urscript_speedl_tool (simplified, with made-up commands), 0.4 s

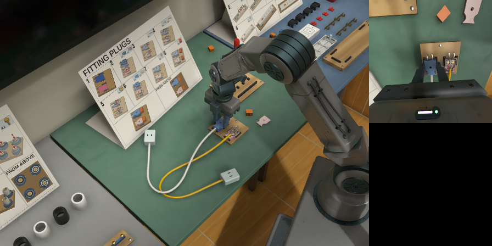R 95 1139 981, 0 100 0, 74 0 -67, 29. Base. Camera 1932, -2 76 65, 100 2 0

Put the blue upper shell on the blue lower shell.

speedl(in_tool([0.000, 0.000, -0.004, -0.01, 0.00, 0.00]), a=5)
rq_move(152)
set_base([0.000, 0.000, 0.000])
